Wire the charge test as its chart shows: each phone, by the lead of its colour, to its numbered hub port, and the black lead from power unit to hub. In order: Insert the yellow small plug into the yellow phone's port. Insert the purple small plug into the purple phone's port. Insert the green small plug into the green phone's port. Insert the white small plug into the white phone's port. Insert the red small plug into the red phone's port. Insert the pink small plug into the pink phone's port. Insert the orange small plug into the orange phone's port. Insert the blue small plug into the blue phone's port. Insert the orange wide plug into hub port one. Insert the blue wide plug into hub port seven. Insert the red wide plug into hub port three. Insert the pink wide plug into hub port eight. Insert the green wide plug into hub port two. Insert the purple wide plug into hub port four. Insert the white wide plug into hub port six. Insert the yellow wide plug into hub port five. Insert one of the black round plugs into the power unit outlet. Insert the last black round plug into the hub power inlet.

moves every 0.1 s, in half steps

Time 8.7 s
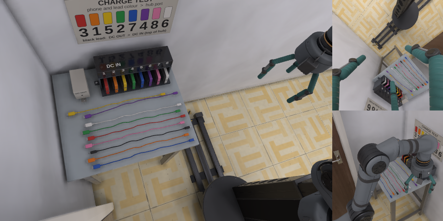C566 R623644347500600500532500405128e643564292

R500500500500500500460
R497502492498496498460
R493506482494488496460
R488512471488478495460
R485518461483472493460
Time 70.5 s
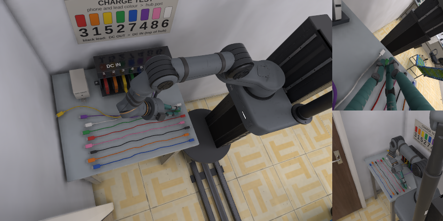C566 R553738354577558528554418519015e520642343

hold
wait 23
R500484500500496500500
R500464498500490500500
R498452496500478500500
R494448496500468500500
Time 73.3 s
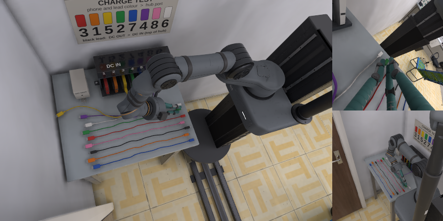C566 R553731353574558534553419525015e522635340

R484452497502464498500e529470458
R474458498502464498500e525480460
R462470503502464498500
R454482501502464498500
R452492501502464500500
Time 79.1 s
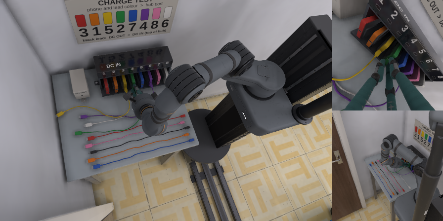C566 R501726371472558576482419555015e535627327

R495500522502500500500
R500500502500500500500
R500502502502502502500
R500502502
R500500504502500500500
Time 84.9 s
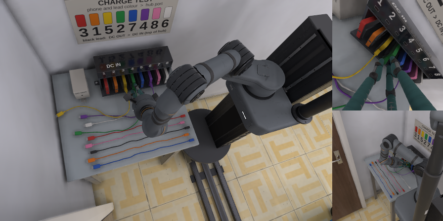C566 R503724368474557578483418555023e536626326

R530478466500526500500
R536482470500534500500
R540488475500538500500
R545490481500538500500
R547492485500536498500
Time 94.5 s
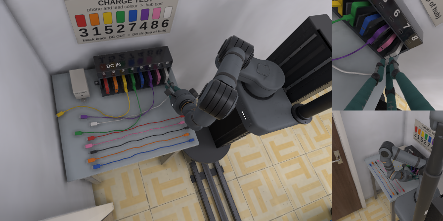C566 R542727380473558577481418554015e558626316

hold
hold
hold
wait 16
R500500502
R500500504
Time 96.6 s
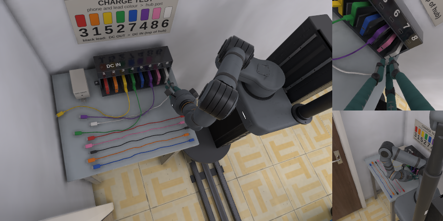C566 R542727380473558577481418554015e558626316

R498500506
R499500508
R499500510
R499500510
R497500510
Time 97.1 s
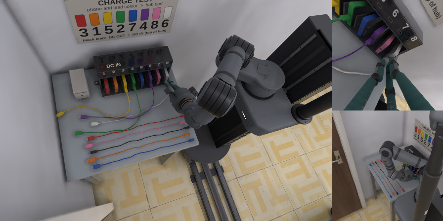C566 R542727382473558577481418554015e557626318

R497500508500498500500
R497500510
R497500510
R497500512
R495500516
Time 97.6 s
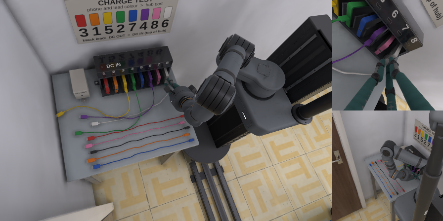C566 R541727384473558577481419555015e556625320

R495500518
R495500520
R495500520
R500500502
hold
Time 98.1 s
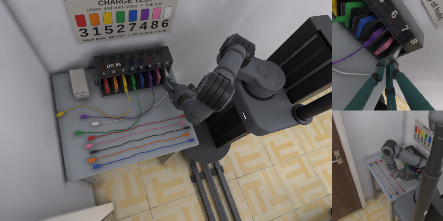C566 R541726385473559576480419555015e556625321

hold
R500500504500500500500
hold
hold
hold
hold
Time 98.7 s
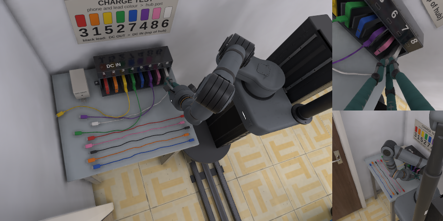C566 R541727385472558576480419555015e556625321

hold
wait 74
R500500502502502502510
R500500502502502502508
R500500502500500500500
hold
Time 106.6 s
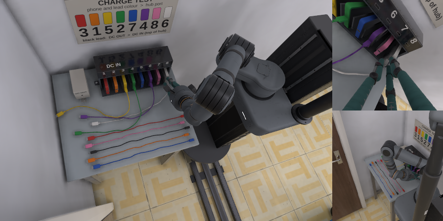C566 R541727385472558577481418554022e556626320

R502498500
R507490485500504500500
R510480467500508500500
R511480459500520500500
R513484459500532500500
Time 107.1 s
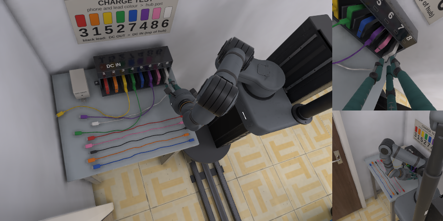C566 R544723378481558579487418556023e556622317

R515490461502536500500
R516492463502536500500
R518494463500538500500
R520496465500538500500
R520498465500536500500
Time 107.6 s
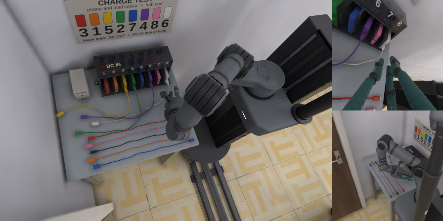C566 R548721368510557581507418557023e547620315

R518498465500536500500
R518496465500538500500
R520496465500538500500
R520498465500536500500
R520498465500536498500
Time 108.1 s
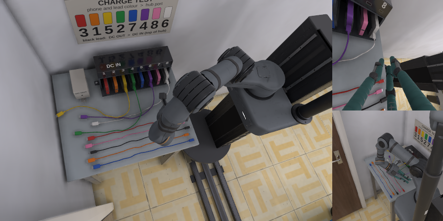C566 R554720358537557573526418551023e540621317

R520498467500536498500
R518498467500536500500
R520496467500538500500
R520496467500538500500
R520498467500536500500
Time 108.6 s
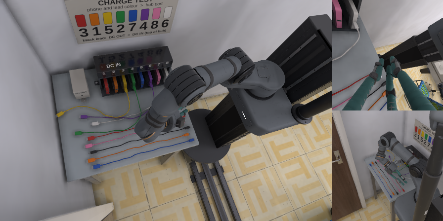C566 R559719349560557556542418539023e534623322

R520498467500536500500
R522500466498538500500
R522504468498538500500
R520510473500538500500
R516518475500534500500
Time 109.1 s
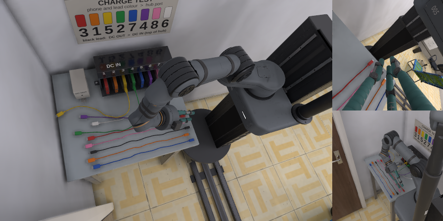C566 R565720340575557533553418522023e530624329

R511528483500522500500
R505532492500510500500
R502520498
R500508500
hold
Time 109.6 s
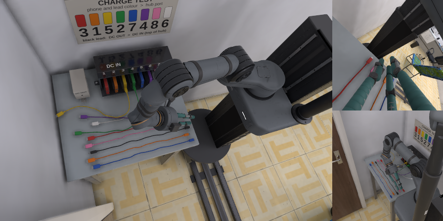C566 R566725339578557527554418519023e527629331

hold
R493510513
R486522525
R478536536498500500500
R476544538
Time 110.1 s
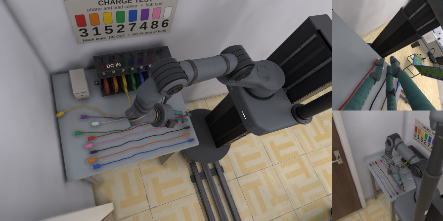C566 R563731345578557527554418519023e525633334

R480536527
R487524511500498502500
R492516503
R496512500
R498508500
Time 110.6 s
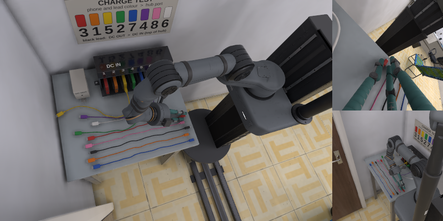C566 R560737347577557527554418519023e522639337

R498508500500500500477
R500506498
R500504500
R502502500
hold
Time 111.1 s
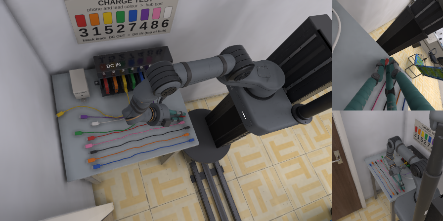C566 R560738347577557527554418519015e522641337

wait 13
R500502500
hold
hold
hold
hold
hold
hold
hold
hold
hold
hold
hold
hold
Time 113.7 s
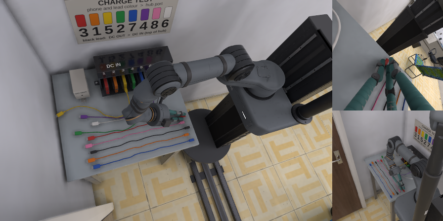C566 R560738347577557527554418519015e522641337

R500480500500494502500
R500456498500488502500
R490438497500478500500
R476432498500470498500
R454446497502464498500
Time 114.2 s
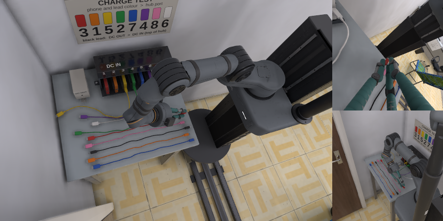C566 R557726347571559538552419528015e526629332

R436466496502462498500
R424484497502462498500
R422496497502464498500
R420500499502464500500
R420500499502462500500
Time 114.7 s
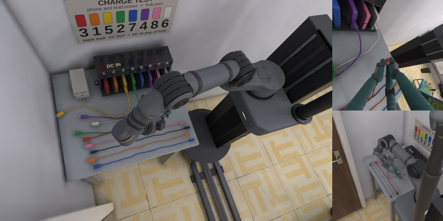C566 R540721346558558558540418542015e528633322

R420500499500462500500
R420502499500462500500
R418502500500462502500
R418500500502462502500
R420500499502462502500
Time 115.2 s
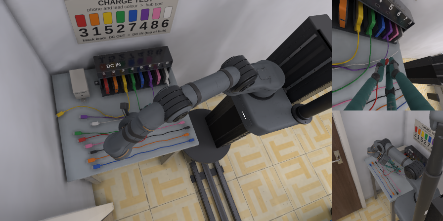C566 R516721345532558575522418553015e529640315

R420500499500462502500
R420500501500462500500
R420500501500462500500
R420502501500462502500
R420502501500462502500
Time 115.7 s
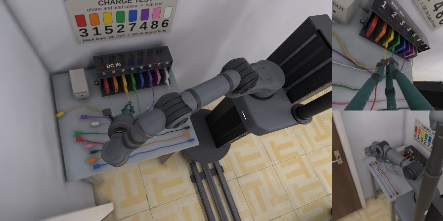C566 R495720345505557582503418557015e530643312

R420502505500462500500
R423506513498462500500e495494520
R432516529498462502500e494486534
R445524544498466502500
R465526546498476500500
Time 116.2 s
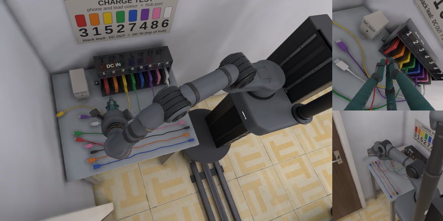C566 R476723351477557579484418555015e529642318

R482522537
R491512521500496500500
hold
R502500500500500500500
hold
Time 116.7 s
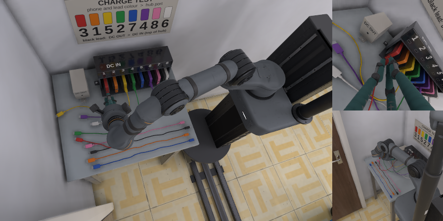C566 R473726356473557577481418554015e527641322

hold
hold
hold
hold
hold
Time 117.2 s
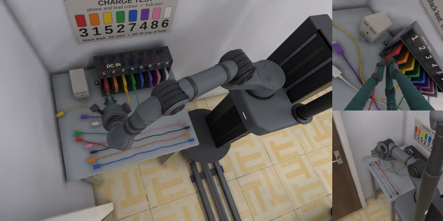C566 R473726356473557577481418554015e527641322

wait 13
R498500502
R498500504
R499498508
R499498508500500502500
R497500508
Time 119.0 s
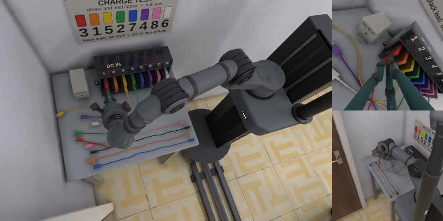C566 R473726357472557577482418554015e527641323

R497500510
R497500510
R497500510
R497500510
R497500512
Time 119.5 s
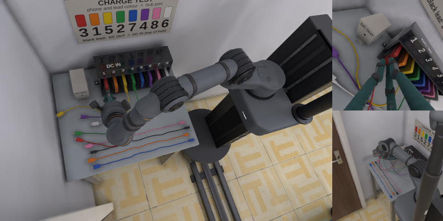C566 R472726359472558577481418554015e526641325

R495500516
R495500518
R493500520
R494500524
R494500524
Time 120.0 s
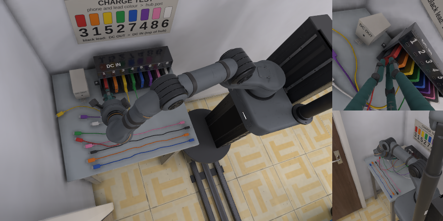C566 R472726360472558576481419555015e526640326

R492500527
R500502502500500500500
R500502502502500502500
hold
hold
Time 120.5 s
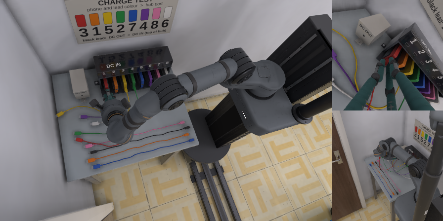C566 R472726360472557577481418554015e526640326

hold
hold
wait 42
R500502504500502500510
R500502504502502500508
hold
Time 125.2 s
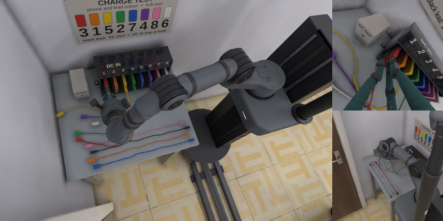C566 R472726361472557577482418554020e526641326

hold
R500498500
R505490488500502500500
R516480469500504500500
R535474458500516500500
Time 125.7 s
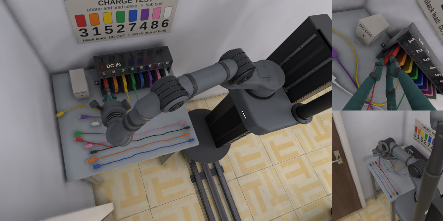C566 R473724358473557578483418554023e527639323

R553476456500530500500
R566484462500536500500
R572492469500538498500
R574494473500538498500
R574494475502538500500
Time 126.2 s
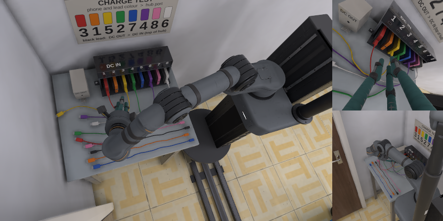C566 R491720348499558582500418558023e529641315

R574492475502536500500
R574494475500536500500
R577494477500538498500
R575494477500538498500
R575494477500538500500
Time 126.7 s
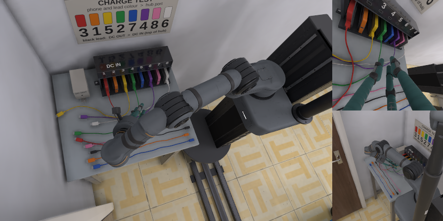C566 R509718342524558578518418555023e530641312

R575496479502538500500
R577498481500538498500
R579500483500538498500
R577498485500538498500
R577500485500538500500e498478528
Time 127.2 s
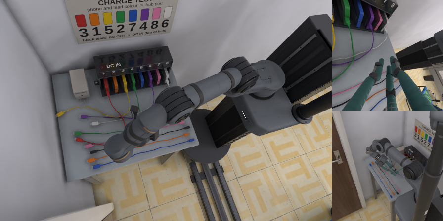C566 R532718336552557564537418544023e530636315

R577500485500538500500
R579502485498538498500
R579502485498540498500
R577502485500538500500
R575510485500538500500
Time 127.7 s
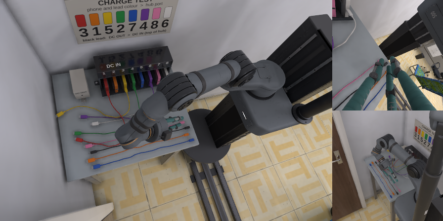C566 R554718332570557542549418529023e530629322

R571520487498538500500
R550530493498528500500
R522538497498514500500
R506530498
R500512500500502502500
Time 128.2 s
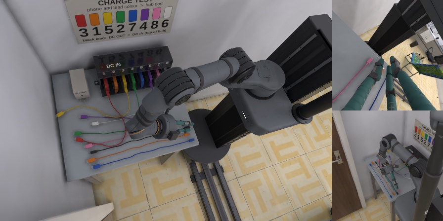C566 R565725330578557527553418519023e529631325

R500502502
hold
hold
R495508508
R489520521498500500500
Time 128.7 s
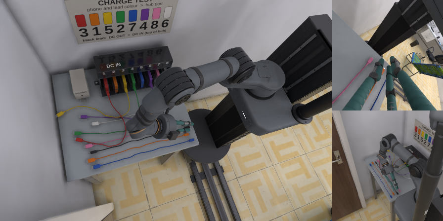C566 R564726331577557527554418518023e528631326

R482534533
R477542540
R480538529
R487526515500500500500
R492516505
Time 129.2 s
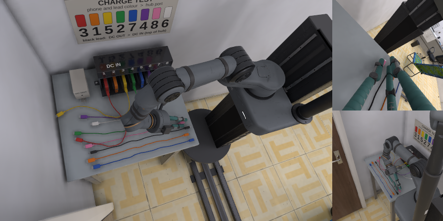C566 R560735338578557526554418519023e524640332

R494512500
R496510500
R498510500500500502477
R500508500
hold
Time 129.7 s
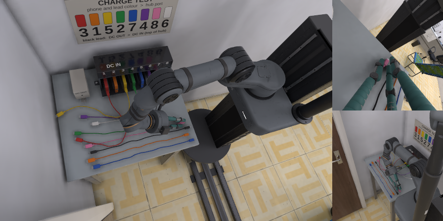C566 R559738339577557526554418519019e523642332

R502504498
hold
hold
hold
hold
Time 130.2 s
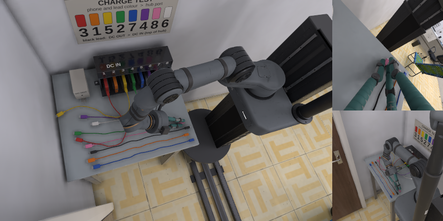C566 R559738339577557526554418519015e523642332

hold
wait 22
R502484498500496500500
R502468498500490500500
R500456498500478500500
R500454500500468498500
